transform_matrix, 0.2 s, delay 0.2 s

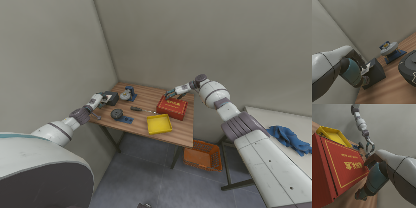R 798 141 86, 8 48 -87, -60 72 34, 103, tips 21 -4 153, 30 120 155, 6 120 154. L 550 655 81, 60 26 -75, -75 -15 -65, 30, tips 22 -32 153, 30 -82 155, 5 -82 154. Base. Head 22 46. Camera 139 30 681, 65 26 -72, 37 -93 0
right matrix: -0.796 -0.600 0.078 0.798 -0.498 0.723 0.479 0.141 -0.344 0.342 -0.875 0.086; gripper: 0.103; thumb: 0.021 -0.004 0.153; index: 0.030 0.120 0.155; middle: 0.006 0.120 0.154
left matrix: 0.279 -0.746 0.604 0.550 -0.954 -0.146 0.261 0.655 -0.106 -0.649 -0.753 0.081; gripper: 0.030; thumb: 0.022 -0.032 0.153; index: 0.030 -0.082 0.155; middle: 0.005 -0.082 0.154
base: 0.000 0.000 0.000
head: 0.383 0.799

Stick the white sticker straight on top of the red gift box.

right matrix: -0.795 -0.601 0.079 0.798 -0.498 0.722 0.480 0.141 -0.345 0.342 -0.874 0.087; index: 0.030 0.120 0.154
left matrix: 0.279 -0.746 0.605 0.554 -0.955 -0.146 0.260 0.655 -0.106 -0.650 -0.753 0.087; gripper: 0.017; thumb: 0.022 -0.038 0.153; index: 0.030 -0.074 0.155; middle: 0.005 -0.074 0.154
